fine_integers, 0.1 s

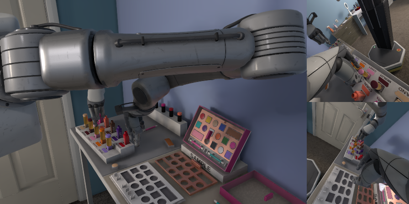R 404 -95 162, 0 0 -100, 37 93 0, 14, tips 15 30 134, 16 72 136, 7 47 80, -11 43 71. L 460 217 99, 0 0 -100, 55 83 0, 14, tips 15 -29 135, 16 -72 135, 6 -46 80, -11 -44 71. Camera -79 -683 614, 64 66 -39, 71 -71 -3
40371,-9538,16174,5900,30856,-35,1357,1511,2953,13401,1650,7192,13563,704,4668,8008,-1069,4343,7101,45976,21691,9911,9073,30074,30,1438,1492,-2864,13455,1649,-7205,13531,639,-4639,7982,-1101,-4389,7069

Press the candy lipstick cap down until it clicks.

40350,-9520,16168,5896,30859,-45,1336,1464,2923,13399,1614,7127,13559,694,4660,7967,-1067,4345,7068,45975,21734,9561,9084,30073,31,1417,1554,-3014,13458,1639,-7085,13521,624,-4659,8016,-1101,-4378,7044
